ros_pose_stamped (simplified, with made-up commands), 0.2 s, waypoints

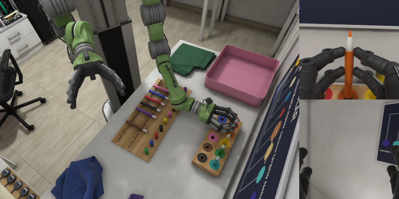R 535 -192 1184, 97 -11 -21, 9 99 -10, 126, tips 18 -74 147, 18 74 147, -18 74 147, -18 -74 147. L 695 259 888, 84 54 -3, 54 -84 0, 9, tips 18 13 146, 18 -13 146, -18 -13 146, -18 13 146. Base. Camera 942 -183 1634, -57 21 -80, 43 90 -7
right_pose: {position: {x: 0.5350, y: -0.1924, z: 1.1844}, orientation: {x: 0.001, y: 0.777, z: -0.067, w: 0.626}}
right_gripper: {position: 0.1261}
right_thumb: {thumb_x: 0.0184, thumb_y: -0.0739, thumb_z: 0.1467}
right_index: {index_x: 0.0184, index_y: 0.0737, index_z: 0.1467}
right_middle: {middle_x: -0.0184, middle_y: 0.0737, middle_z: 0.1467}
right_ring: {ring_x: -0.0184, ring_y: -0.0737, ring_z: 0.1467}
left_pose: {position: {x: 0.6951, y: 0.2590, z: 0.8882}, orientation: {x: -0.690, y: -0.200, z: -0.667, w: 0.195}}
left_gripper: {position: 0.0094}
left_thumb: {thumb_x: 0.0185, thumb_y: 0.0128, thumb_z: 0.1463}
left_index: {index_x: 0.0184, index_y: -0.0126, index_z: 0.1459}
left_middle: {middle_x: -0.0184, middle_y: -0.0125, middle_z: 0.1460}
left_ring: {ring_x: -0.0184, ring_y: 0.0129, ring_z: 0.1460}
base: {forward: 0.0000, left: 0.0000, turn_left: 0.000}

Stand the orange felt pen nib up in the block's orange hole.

right_pose: {position: {x: 0.5346, y: -0.1924, z: 1.1846}, orientation: {x: 0.001, y: 0.777, z: -0.067, w: 0.626}}
right_ring: {ring_x: -0.0184, ring_y: -0.0736, ring_z: 0.1467}
left_pose: {position: {x: 0.6952, y: 0.2585, z: 0.8784}, orientation: {x: -0.690, y: -0.200, z: -0.668, w: 0.195}}
left_gripper: {position: 0.0000}
left_thumb: {thumb_x: 0.0185, thumb_y: 0.0017, thumb_z: 0.1417}
left_index: {index_x: 0.0184, index_y: 0.0033, index_z: 0.1387}
left_middle: {middle_x: -0.0184, middle_y: 0.0024, middle_z: 0.1401}
left_ring: {ring_x: -0.0184, ring_y: -0.0023, ring_z: 0.1387}
base: {forward: -0.0001, left: -0.0001, turn_left: 0.000}
